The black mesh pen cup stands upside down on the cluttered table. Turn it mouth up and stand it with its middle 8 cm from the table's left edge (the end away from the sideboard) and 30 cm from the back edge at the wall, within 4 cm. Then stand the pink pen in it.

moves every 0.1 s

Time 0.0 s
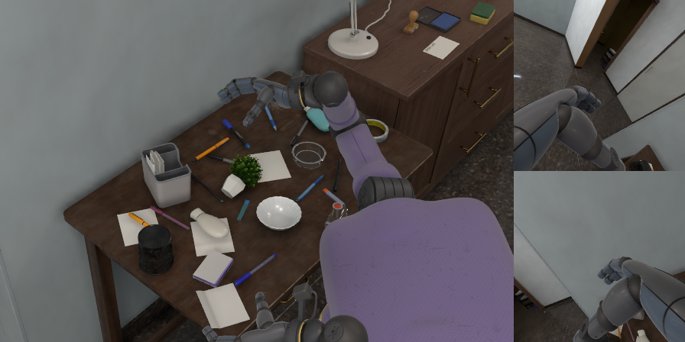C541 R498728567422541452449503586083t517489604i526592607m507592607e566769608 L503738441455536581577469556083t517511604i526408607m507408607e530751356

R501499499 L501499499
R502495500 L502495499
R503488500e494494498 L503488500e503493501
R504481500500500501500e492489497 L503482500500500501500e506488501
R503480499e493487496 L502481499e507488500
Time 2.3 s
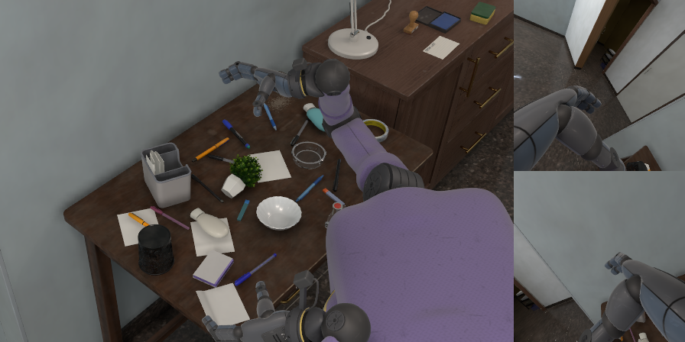C541 R498721567422541452449503586083t516470590i526613592m507613592e562765606 L503731441455537581577469556083t517511604i526408607m507408607e533746356

R500498500502497501500
R499498500503496501500
R498498500505495501500
R497499501506494501500
R495500502507492502500
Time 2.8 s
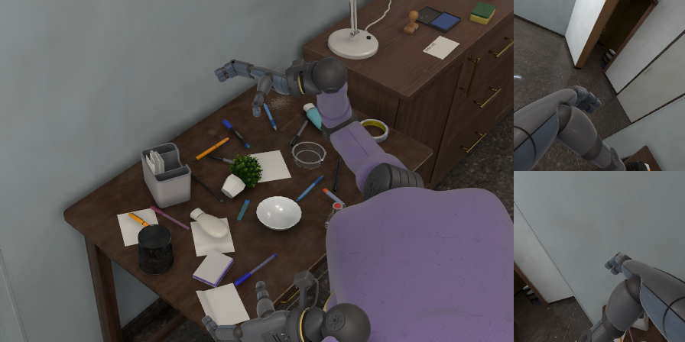C541 R497721567426543449442496581083t516470590i526613592m507613592e561768605 L503731441455537581577469556083t517511604i526408607m507408607e533746356

R492501502508491502500
R488502503509491502500
R486504504510490502500
R483506506512490502500
R480508506513489502500
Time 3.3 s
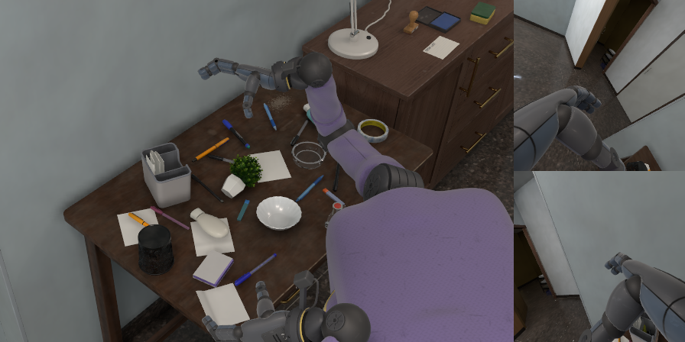C541 R489723569434551445429480567083t516470590i526613592m507613592e559774603 L503731441455537581577469556083t517511604i526408607m507408607e533746356

R478510506514489503500
R476512507516489503500
R473514507517489503500
R472516506518489503500
R471518505520490503500
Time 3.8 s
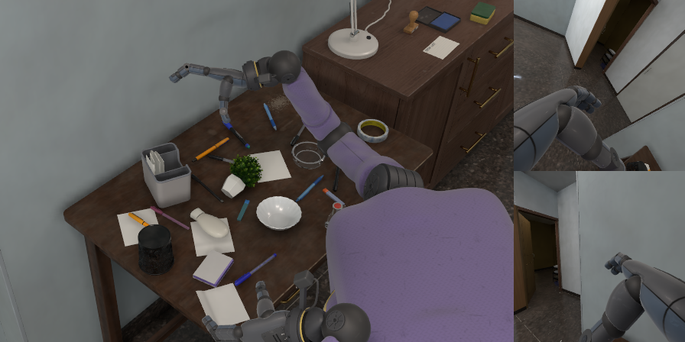C541 R475731573443564448418461542083t516470590i526613592m507613592e559776602 L503731441455537581577469556083t517511604i526408607m507408607e533746356

R471519504521491504500
R472520503522492505500
R474522501523493505500
R476524499524495506500
R477525497525497507500
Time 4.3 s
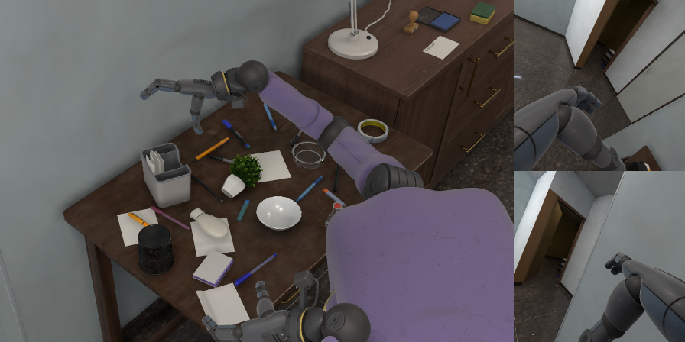C541 R460744576443577470418443510083t516470590i526613592m507613592e558773603 L503731441455537581577469556083t517511604i526408607m507408607e533746356

R480526494526499507500
R483526491526501507500
R487526489526503507500t501499500
R489527487527505507500
R492528485527508507500
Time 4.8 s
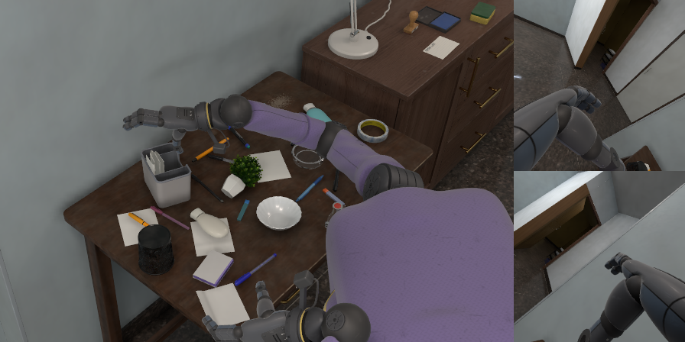C541 R450760572434575510425436481083t517469591i526613592m507613592e556777601 L503731441455537581577469556083t517511604i526408607m507408607e533746356

R495528484526510507500
R498527483526512506500
R500527483526515505500
R501526483525518504500
R502526483524519502500
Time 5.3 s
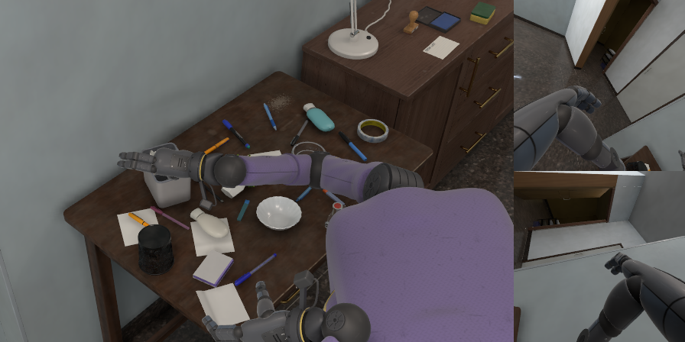C541 R448773565435555552425441469083t517469591i526613592m507613592e549793589 L503731441455537581577469556083t517511604i526408607m507408607e533746356

R503525484523521499500
R504525484521522497500
R503524485520523495500
R503523488518524493500
R502522490516524492500
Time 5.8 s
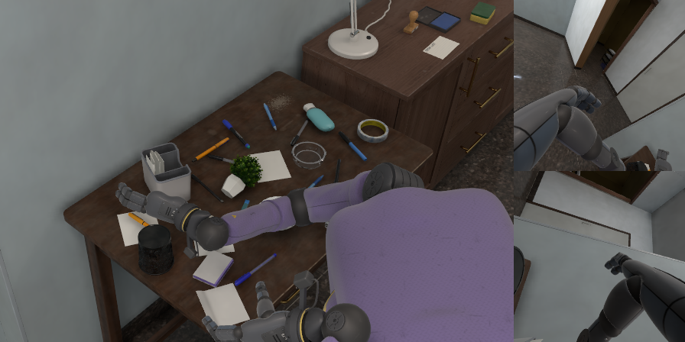C541 R450788557470527592411458484083t517469591i526613592m507613592e539804569 L503731441455537581577469556083t517511604i526408607m507408607e533746356

R502521491514524490500
R501520493511522489500
R500518495509521489500
R500516497507520489500
R500514498505517489500
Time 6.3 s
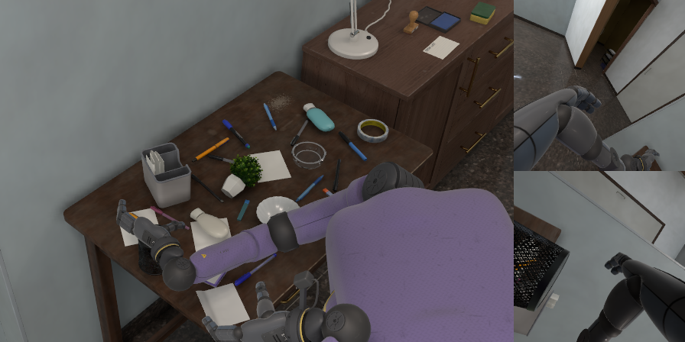C541 R451798554514508599404477515083t517469591i526613592m507613592e528805550 L503731441455537581577469556083t517511604i526408607m507408607e533746356

R499512499503514490500e488495472
R499509500502511492500e491497474
R500506500501508494500
R501503500501504497500
R501500501500502499500
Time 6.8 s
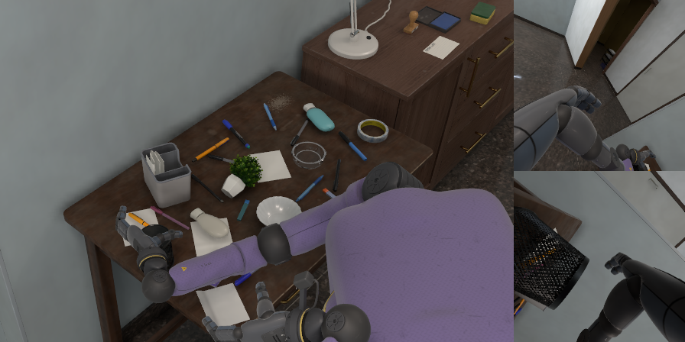C541 R451803553532501595406489532083t517469591i526613592m507613592e524803540 L503731440455537581577469556083t517511604i526408607m507408607e533746356

hold
hold
hold
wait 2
R502498501
hold
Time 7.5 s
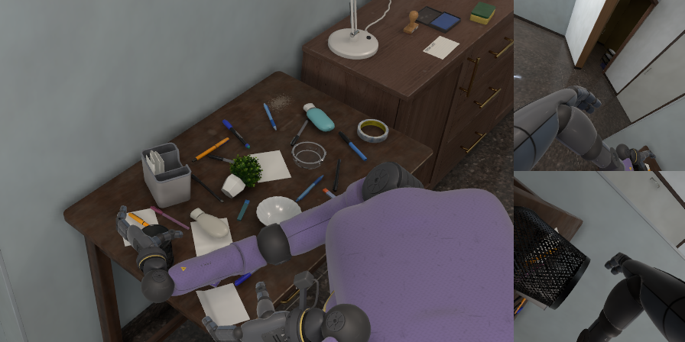C541 R451803554533501594406489533083t517469591i526613592m507613592e524803540 L503731441455537581577469556083t517511604i526408607m507408607e533746356

hold
hold
R501502500
R502507500
R502515499
R501521499501501499500t499503502i500496503m500496503
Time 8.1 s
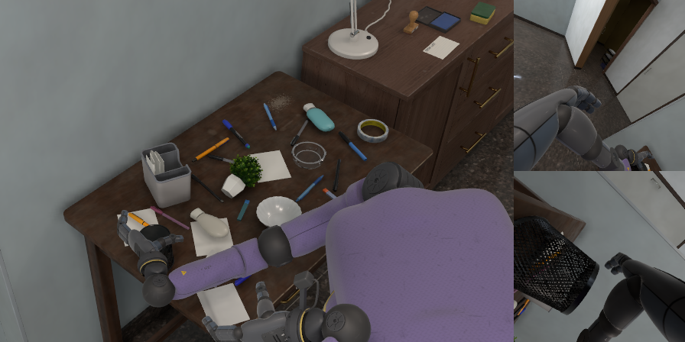C541 R451808554533501594406489533083t517469591i526613592m507613592e525804539 L503731441455537581577469556083t517511604i526408607m507408607e533746356

R501526498t500502501i500498501m500499501
R501528499t500504503i500496502m500498501
R502530500t500503503i500495504m500495504
R502530500t500506505i500490508m500490508
R502528500t500506505i500497502m500497502
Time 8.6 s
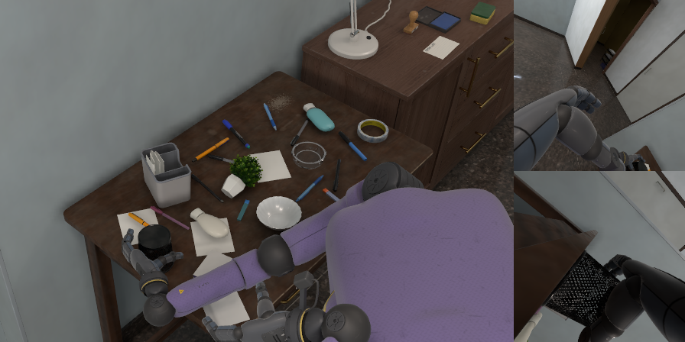C541 R452824553534500594407490534083t517475595i526605599m507605599e525805533 L503731441455537581577469556083t517511604i526408607m507408607e533746356

R501524500t500502501i500499500
R501517500t500498499i500495503m500495503
R501510500t500503502i500496503m500496503
R502504500t500507504i500496503m500496503
Rt500503502i500496503m500496503
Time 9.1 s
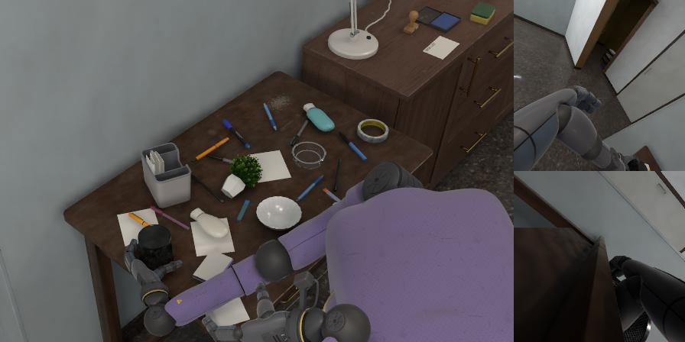C541 R451831553534500594407489534083t517480599i526601601m507601601e524803528 L503731440455537581577469556083t517511604i526408607m507408607e532746356

Rt500502501
Rt500501501i500496503m500496503
Rt500502502i500495503m500495503
Rt500503502i500495503m500495503
Rt500503501i500495502m500495502
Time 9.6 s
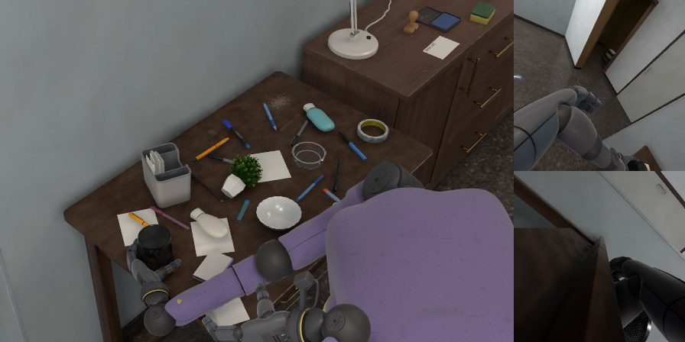C541 R451831553534500594406489534083t517483601i526594606m507594606e524803528 L503731440455537581577469556083t517511604i526408607m507408607e533746356

Rt500506502i500495501m500495501
Rt500506503i500495501m500495501
Rt500504502i500494500m500494500
Rt500503502i500494500m500494500
Rt500499500i500495500m500501500
Ri500494500m500502500
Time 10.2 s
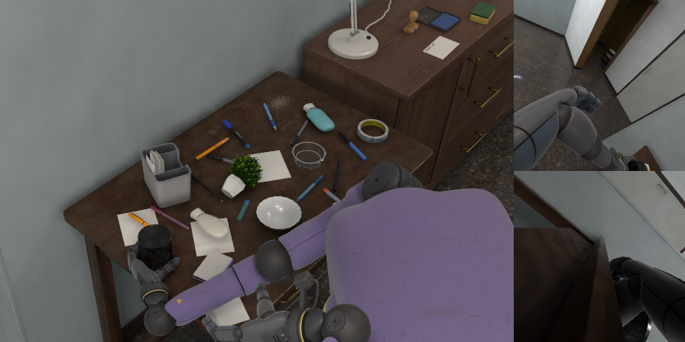C541 R451831553534500594406490534083t517486603i526587606m507587606e524803528 L503731440455537581577469556083t517511604i526408607m507408607e533746356

Rt500504501i500497500m500498500
Rt500510503i500494501m500497501
Rt500513504i500491501m500495501
Ri500491501
hold
Rt500509503
Ri500490501
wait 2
R501494500
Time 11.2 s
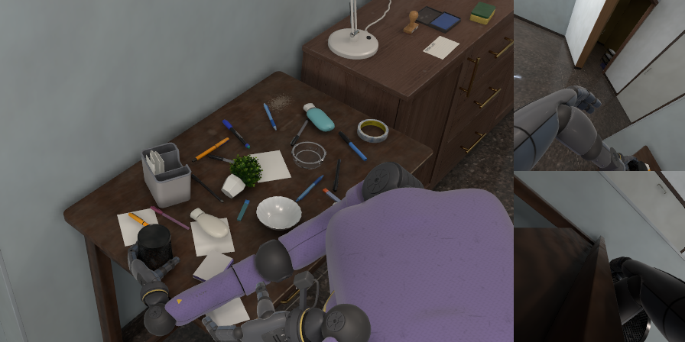C541 R451831553534500594406490534083t517489604i526588607m507588607e524803528 L503731440455537581577469556083t517511604i526408607m507408607e533746356

R501489500
R500483499501500499500
R500478498501500496500
R500473498502500492500
R501472500504500487500
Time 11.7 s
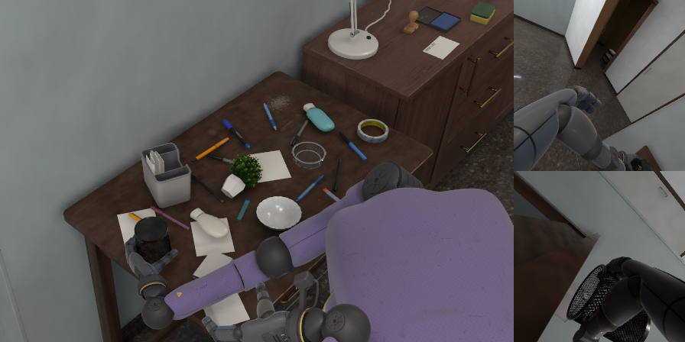C541 R451822552534497594406495534083t518489604i526588607m507588607e524804532 L503731440455537581577469556083t517511604i526408607m507408607e533746356

R501473501506500482500
R501476502508499477500
R502481503510499473500
R503487504511498469500
R502494504512498465500
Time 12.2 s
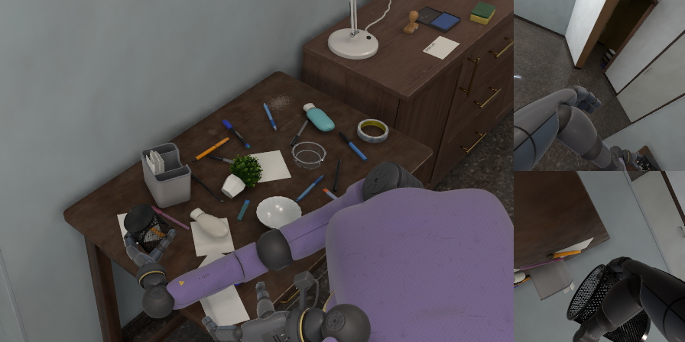C541 R451811553524469592411532534083t518489604i526588607m507588607e525804537 L503731440455537581577469556083t517511604i526408607m507408607e533746356

R502499504513497462500
R502500504514497460500
R502500504515497459500
R502499504517497458500e503500516
R502498504518496457500
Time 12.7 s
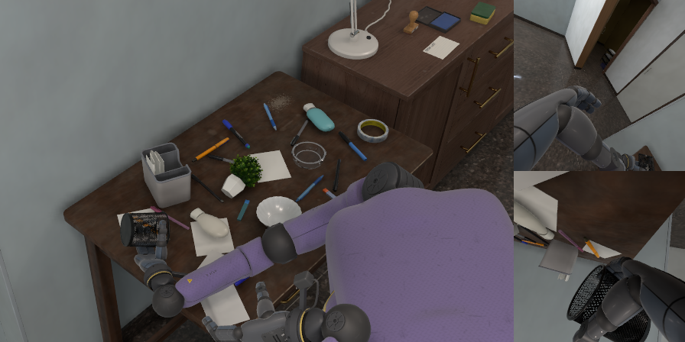C541 R450811555485442580451575545083t518489604i526588607m507588607e527806545 L503731440455537581577469556083t517511604i526408607m507408607e532746356

R501498505519496457500
R501498505519496457500
R501497504519496459500t498508502
R501496504519496460500
R501496504519497462500
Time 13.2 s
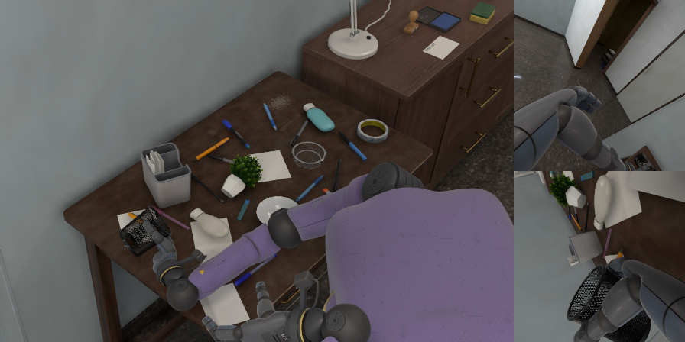C541 R449811556434451557507571570083t517489604i526587607m507587607e530805556 L503731441455537581577469556083t517511604i526408607m507408607e532746356

R500496504519497463500
R499497503518496466500
R500499503517497470500
R500501502516497473500
R499502501514498477500
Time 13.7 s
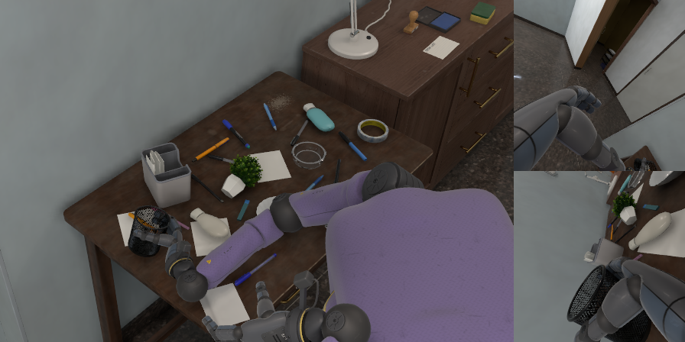C541 R448812558411483541535531588082t516489604i526587607m507587607e531801564 L503731441455537581577469556083t517511604i526408607m507408607e532746356

R500503501511499482500
R500504501508499486500
R501504501505499491500
R501504500503499495500t501508502m500495500
R501505500501500498500
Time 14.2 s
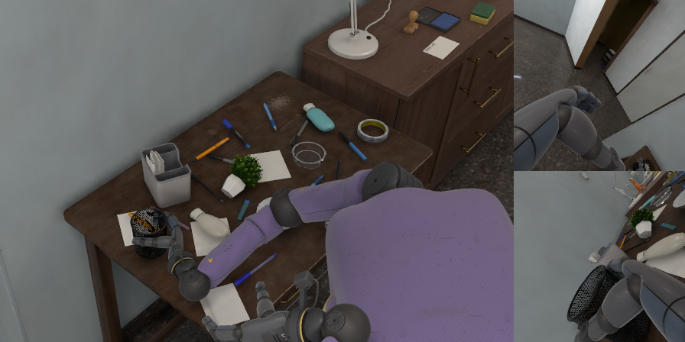C541 R447815558408499538538510592082t516489604i526587607m507587607e531800566 L503731441455537581577469556083t517511604i526408607m507408607e532746356

R501504500
R501502500
R501501500
hold
hold
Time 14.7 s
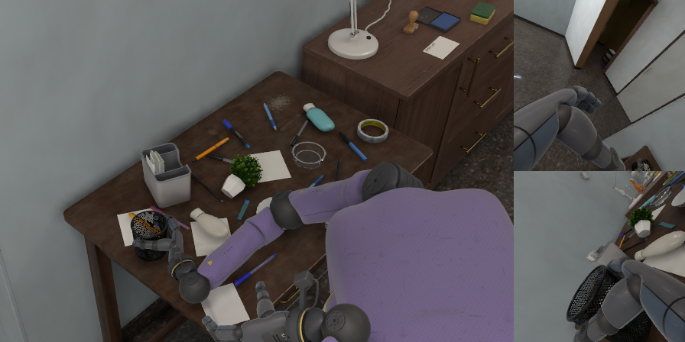C541 R447817558408500539538510592081t517490604i526586607m507586607e531800565 L503731441455537581577469556083t517511604i526408607m507408607e532746356

hold
hold
hold
R501498499
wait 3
R501502500
R501506500
R501509500
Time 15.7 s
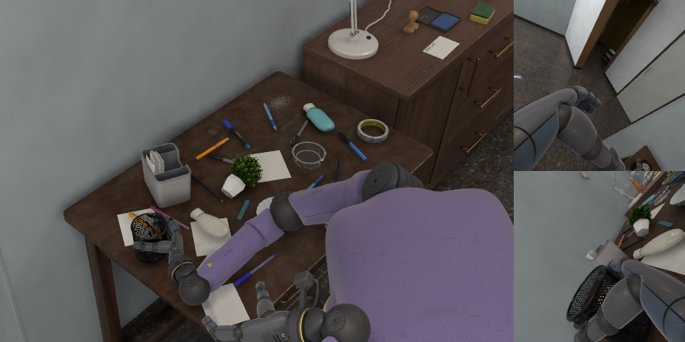C541 R447819558408499539538510592081t517490604i526586607m507586607e531801565 L503731441455537581577469556083t517511604i526408607m507408607e532746356

R501509500t499508502
R502507500
R502505500
hold
R501501500t499506502i500493501m500497501
R501501500t500502500i500498500m500499500
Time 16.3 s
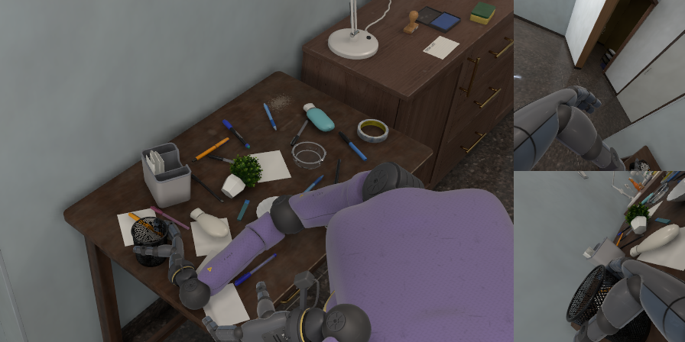C541 R447822558408499539538510592082t517489604i526586607m507586607e532802563 L503731441455537581577469556083t517511604i526408607m507408607e532746356

Rt500499500i500501500m500501500
Rt500498500i500503500m500503500
Rt500496499i500505500m500505500
Rt499490494i500514494m500513495
Rt499488493m500514493
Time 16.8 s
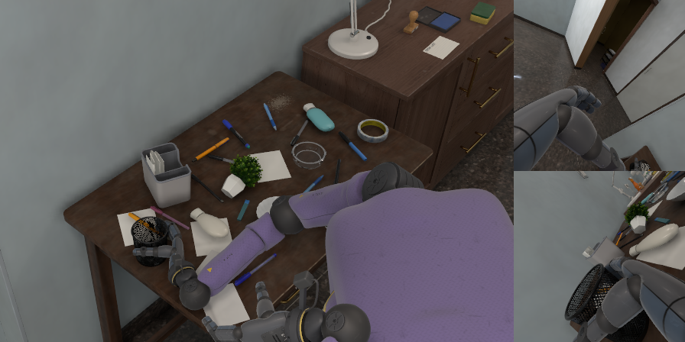C541 R447823558408499539538510592083t517480600i526596604m507596604e532802563 L503731441455537581577469556083t517511604i526408607m507408607e532746356

Rt498493496m500509495
Rt499500499
hold
Rt500501500
Rt501501500
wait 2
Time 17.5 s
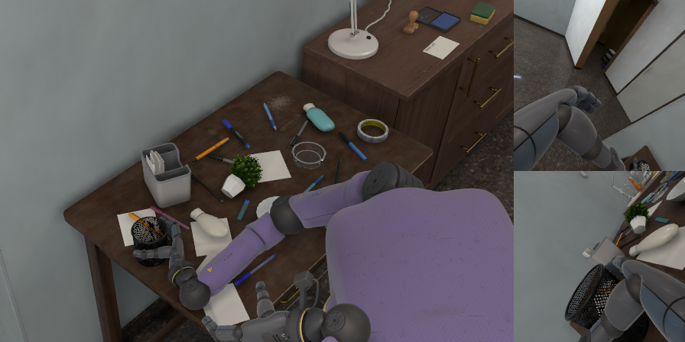C541 R447823558408499539538510592083t517479599i526602601m507602601e532802563 L503731441455537581577469556083t517511604i526408607m507408607e532746356

R501496500499499501500
R501493501497498502500
R502489502495497505500
R502486502493495507500
R503483503490494508500
